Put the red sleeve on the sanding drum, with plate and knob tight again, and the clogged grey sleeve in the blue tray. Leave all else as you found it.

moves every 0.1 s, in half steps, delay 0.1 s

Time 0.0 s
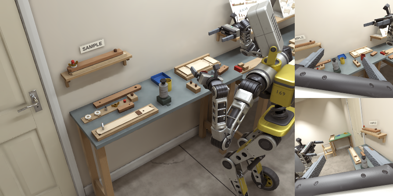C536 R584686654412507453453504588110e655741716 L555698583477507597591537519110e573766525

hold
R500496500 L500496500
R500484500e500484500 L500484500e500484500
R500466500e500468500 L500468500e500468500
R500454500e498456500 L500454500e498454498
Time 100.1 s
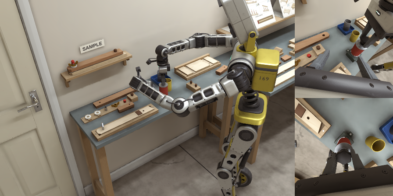C536 R507757648500600499507501600037e566708689 L481748631521560577596500473080e525726544

R502502500502610500500e501514496
R504502499502610500500
R504502499502610500500
R502502500502610500500
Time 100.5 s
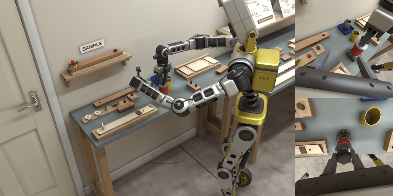C536 R507757649500600499579501561037e567711689 L481748631521560577596500473080e525726544

R502502498502610500500
R502502498502610500500
R502502498500610500500
R502502498500602498500
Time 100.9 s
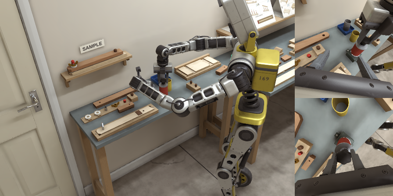C536 R507757649499600500598500482037e567713688 L481748631521560577596500473080e525726544

R502502498500564498500e501514492
hold
hold
R502502498500500498500
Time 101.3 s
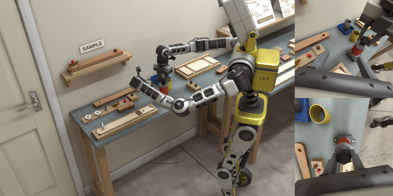C536 R507757649500600500578500438037e567716687 L481748631521560577596500473080e525726544

hold
R502502498500500498517
hold
hold
hold
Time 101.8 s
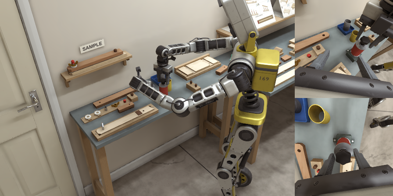C536 R507757648500600500578500437054e567716686 L481748631521560577596500473080e525726544

R500498502500492500500
R500498500500454500500
R498500500500414500500
R498500502500396500500
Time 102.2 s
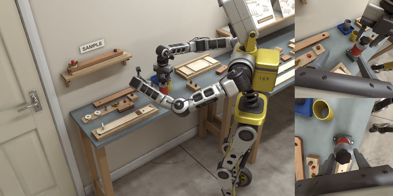C536 R507757648500600500591500458054e567715687 L481748631521560577596500473080e525726544

R500500500500392500500
R500498500500392500500
R500500500500392500500
R500500500500394500500
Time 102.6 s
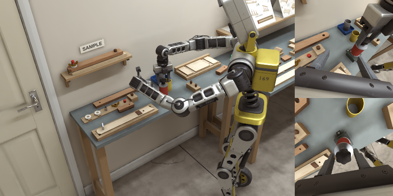C536 R507757648500600500593500537054e567712688 L481748631521560577596500473080e525726544

R500500500500394500500
R500500500500392500500
R500500500500392500500
R500500500500392500500
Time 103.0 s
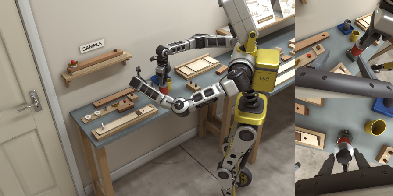C536 R507757648500600500537500593054e566709689 L481748631521560577596500473080e525726544

R500500500500392500500
R500500500500394500500
R500500500500394500500
R500500500500392500500
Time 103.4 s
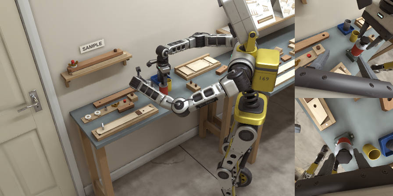C536 R507757648500600500458500591054e566707689 L481748631521560577596500473080e525726544

R500500500500398500500
R500500500500426500500
R500500500500458500500
R500500500500482500500
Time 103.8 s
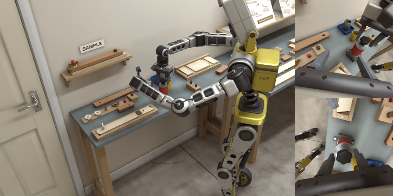C536 R507757648500600500412500547054e566706690 L481748631521560577596500473080e525726544

hold
hold
R500500500500502500460
R500500500500500500460
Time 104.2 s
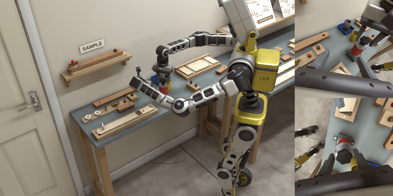C536 R507757648500600500410500543054e566706690 L481748631521560577596500473080e525726544

R500500500500500500460
R502500500500500500490
R502500500500502500490
R502500500500512500490
R502500500500530500500
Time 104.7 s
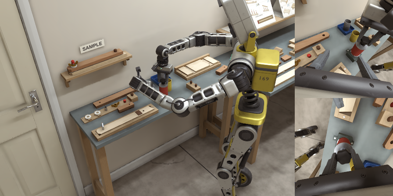C536 R507757648500600500410500543038e566706690 L481748631521560577596500473080e525726544

R502500500500562500500e499512496
R502500500500594500500
R502500500500608500500
R502500500500612500500
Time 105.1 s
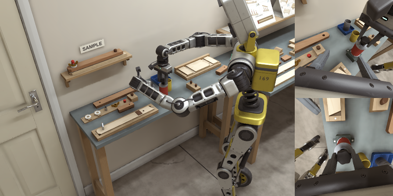C536 R507757648500600500437500578038e566707689 L481748631521560577596500473080e525726544

R502500500500612500500
R502500500498612500500
R502500500498612500500
R502500500498612500500
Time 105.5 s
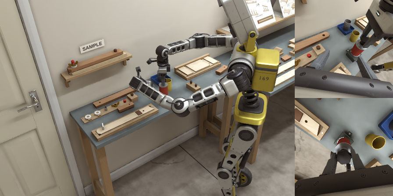C536 R507757648500600500516500599038e566709689 L481748631521560577596500473080e525726544

R502500500498610502500
R502500500500608502500
R502500500498600502500
R502500500498592502500
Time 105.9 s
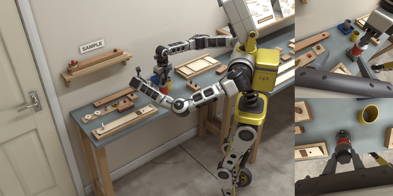C536 R507757648501600500583499556038e566711688 L481749631521560577596500473080e525726544

R500500502500582500500
R501500504500570500500
R501500504500546500500
hold
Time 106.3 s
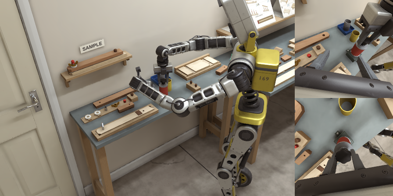C536 R507757648500600500600500504038e567712688 L481748631521560577596500473080e525726544

hold
R503500506500510500522
hold
hold
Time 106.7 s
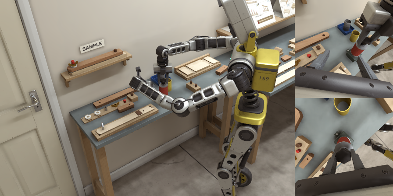C536 R507757648500600500600500498038e567713688 L481749631521560577596500473080e525726544

hold
R498498498
R498486498
R500470500499502504520
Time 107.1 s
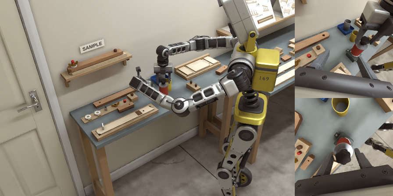C536 R507757648500600500600500494060e567713688 L481748631521560577596500473080e525726544

R505454503494500513500
R514446510491500520500e524502543
R525460516490500526500e539512558
R536482522489500528500e557524571
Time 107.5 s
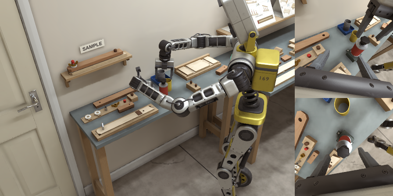C536 R509748649491599496599509493080e569711693 L481748631521560577596500473080e525726544

R543490525487500531500
R545492527487500531500
R545492525487498531500
R543490525487498531500
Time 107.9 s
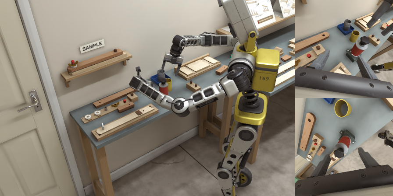C536 R518744655468594488595531491080e584717709 L481748631521560577596500473080e525726544

R545490525489500530500
R545490525489500530500
R541490523489500528500
R536490520488500526500
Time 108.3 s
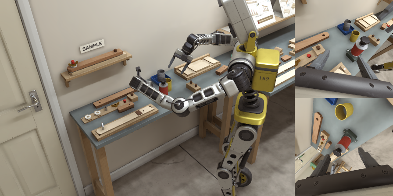C536 R527742660446582480584552488080e604721720 L481748631521560577596500473080e525726544

R527492516491500520500
R518494511496500513500
R509498505
hold
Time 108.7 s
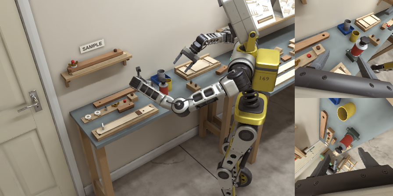C536 R534740664434571476575564484080e620720725 L481748631521560577596500473080e525726544

hold
hold
hold
hold
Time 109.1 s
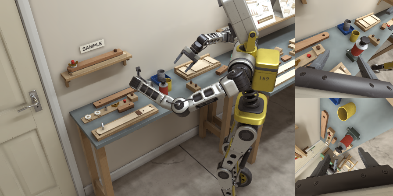C536 R534740664434571476575564484080e621720725 L481748631521560577596500473080e525726544

hold
hold
hold
hold
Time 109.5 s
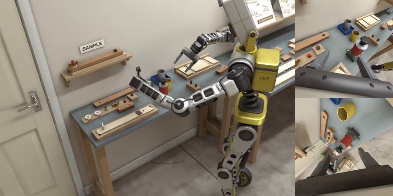C536 R534740664434571476575564484080e621720725 L481748631521560577596500473080e525726544

done
